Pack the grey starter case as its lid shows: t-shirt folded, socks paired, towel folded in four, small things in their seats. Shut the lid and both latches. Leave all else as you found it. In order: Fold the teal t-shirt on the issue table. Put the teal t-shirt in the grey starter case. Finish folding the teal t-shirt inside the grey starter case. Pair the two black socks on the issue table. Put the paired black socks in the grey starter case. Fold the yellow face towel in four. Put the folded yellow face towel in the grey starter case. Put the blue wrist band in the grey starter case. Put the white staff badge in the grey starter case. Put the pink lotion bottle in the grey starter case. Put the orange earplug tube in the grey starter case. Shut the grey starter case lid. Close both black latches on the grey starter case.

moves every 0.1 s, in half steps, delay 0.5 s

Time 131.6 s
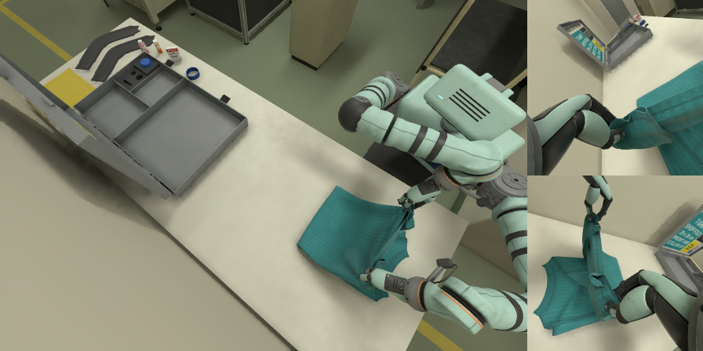C567 R597670297519597485402517489000t515537602i517550605m503547604e556637352 L561671251500600500595500468000t513465603i514452605m504453605e651652239

R458452534494492497500 L464450535500498518500
R458452536494492497500 L464452539502498520500
R456456536496494498500e468480557 L462458539504496522500
R454460538498494500500e469476567 L458462540504496522500
R454464540498492502500e473478568 L458462542504496522500
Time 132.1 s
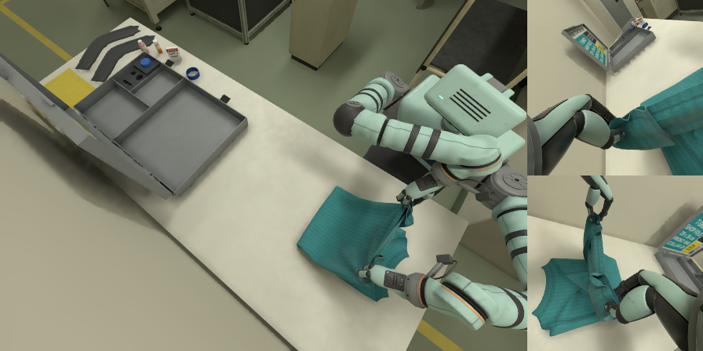C567 R594666299520596483403518487000t515537602i517550605m503547604e552639353 L558667253495600501595505468000t513465603i514452605m504453605e649651240

R452466542500492502500e475482570 L456466542504496522500
R452468542500494502500e481480572 L456470542504496522500
R450472541500494502500e483486573 L456474542504494522500
R450476543500494504500 L454476544506494525500
R449482545500494504500 L452484544506496523500
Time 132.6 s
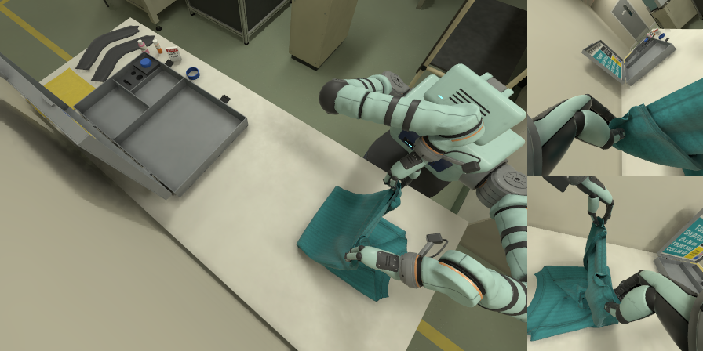C567 R582655309524595481404520479000t515537602i517550605m503546604e544634369 L547655263476597503593523471000t513465603i514452605m504453605e643649242

R448488543500494502500 L450490543506496521500
R448494543500494502500 L449496545506494521500
R447496545500494504500 L451500545506494521500
R447498545500494504500 L452500544508496521500
R449500545500494502500 L452500544508496519500
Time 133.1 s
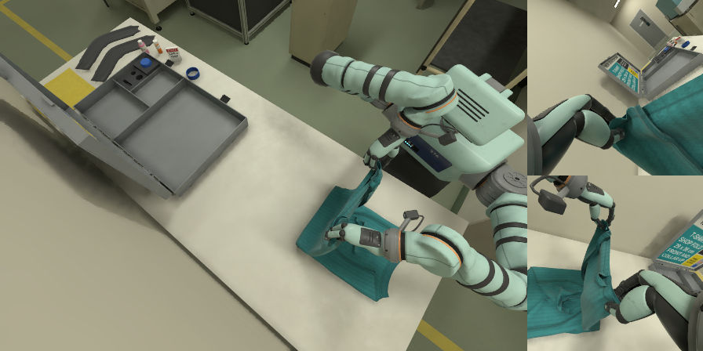C567 R568647320523596481405517473000t515537602i517550605m503546604e538629389 L533647275456590505587544477000t512465603i514452605m504453605e635649246

R450502543500494502500e487532553 L450504543506496519500
R456502538500494502500 L458506538505498515500
R469502527 L471504527503498510500
R485500515 L485500515503498506500
R498498504500500502500
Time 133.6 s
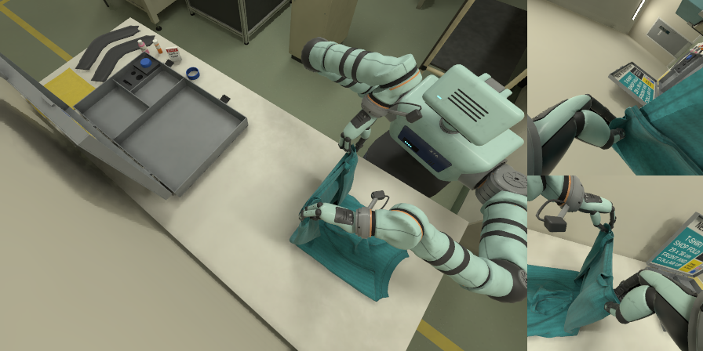C567 R553646332522596482407515467000t516537602i517550605m503546604e534634407 L518646287440580509578560484000t512465603i514452605m504453605e625652251

L504496498500500502500
hold
R502496500
hold
hold
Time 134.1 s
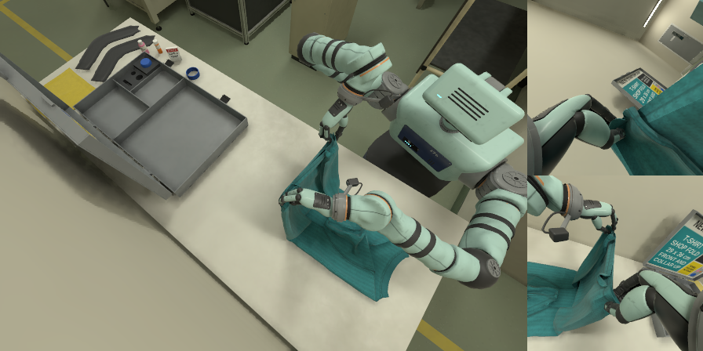C567 R542648341522596483408514463000t516537602i517550605m503546604e533639418 L507648296432572511572569489000t512465603i514452605m504453605e616656257

L506498499
hold
hold
hold
hold
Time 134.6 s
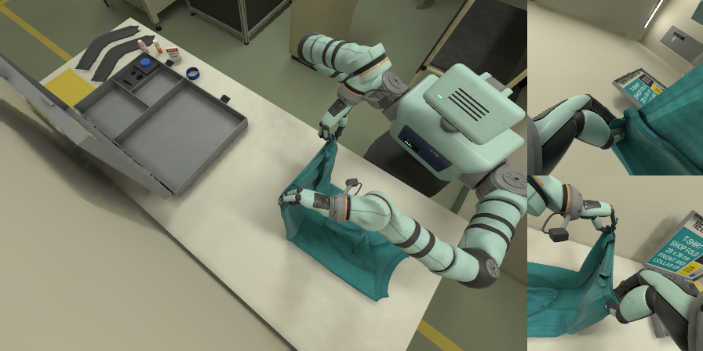C567 R542648341521596482408514463000t516537602i517550605m503546604e533639418 L507648296431572511571569489000t512465603i514452605m504453605e616657257

L504496500
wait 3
R508510497 L508510497500500498500
R513524493502504500500 L513524491501500494500
R521534488502506498500 L522532484499500488500e515502485
R530538481502508498500 L530536479495502485500e524498480
R539534476502510500500 L537534473493504485500
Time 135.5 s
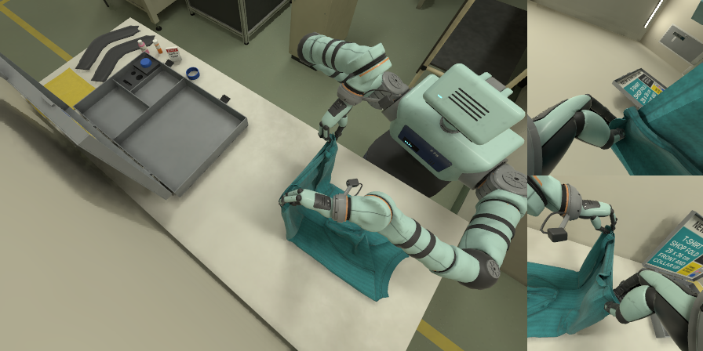C567 R542648341521596482408514463000t516537602i517550605m503546604e533639418 L507648296431572511571569489000t512465603i514452605m504453605e616657256

R543530470504510500500 L543528470494506483500
R545526466504508500500 L545524468494508483500
R547522466504508502500 L545522466494510483500
R545522468504508502500 L543522466494510483500
R543526468504506500500 L543524468495508485500
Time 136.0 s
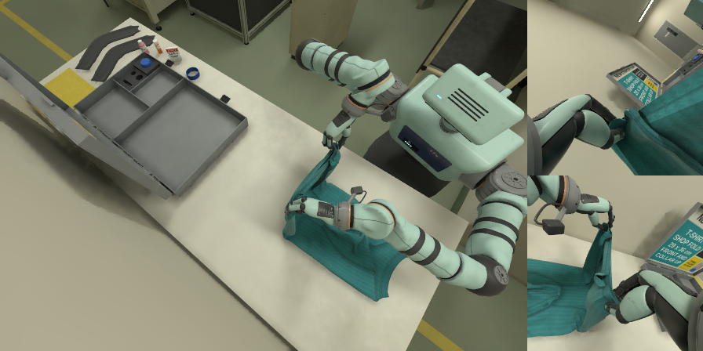C567 R547656337521596483406515468000t516537602i517550605m503546604e531641415 L512656291438578510577563487000t512465603i514452605m504453605e620657253

R543528468502504500500 L543526470495508485500
R543526470500504500500 L541526470496508483500
R545526470502504500500e511498447 L541524472496506483500
R543526470502504500500 L541526470496506483500
R543528470502504500500 L541526470496506483500
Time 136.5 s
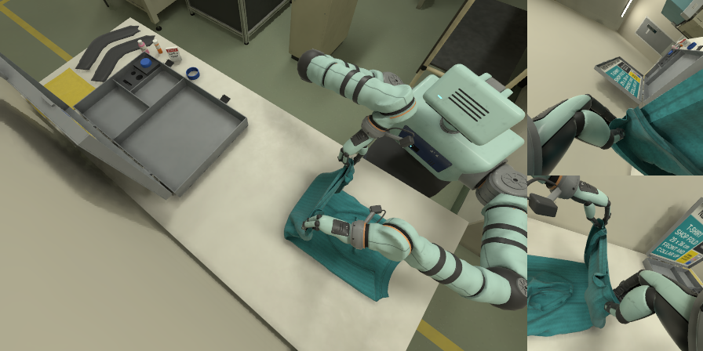C567 R559664328518597485404514476000t515537602i517550605m503546604e532638400 L524664282451587509584549477000t512465603i514452605m504453605e630657246

R543528470500504500500e519500448 L539528470496506483500
R541528470500504502500e523496450 L539528470498506484500
R541530472502504502500e519508448 L539528472497506486500
R541532474e521516446 L541532474497506486500
R539532472502502500500 L539532472497508486500
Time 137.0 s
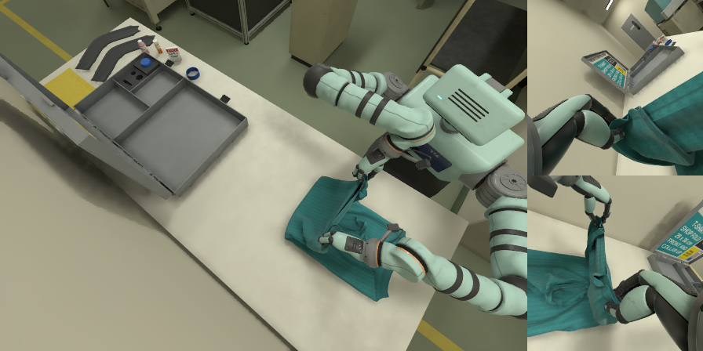C567 R569672320517598486403514480000t515537602i517550605m503546604e535637384 L535672274464593508588537470000t513465603i514452605m504453605e638659241

R537532471502504502500e531502453 L537532471497508488500
R539532474502504502500 L537532473497508488500
R539534476502504502500 L539532476499506488500
R534534477502502502500 L535534475499506490500
R526526480502502502500 L526526480499506492500
